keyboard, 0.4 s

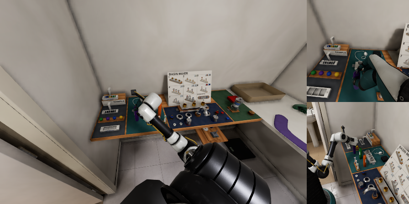R -112 476 505, -57 82 5, 9 0 100, 8, tips 15 30 124, 15 61 125, 6 44 68, -10 40 60, -21 39 54. Base. Head -44 39. Camera 636, 1 64 77, 100 -1 0

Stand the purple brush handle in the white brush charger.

> d21 r10 w69 q17 x8 middle 0 0 -3 ring 0 1 -2 little 0 1 -2
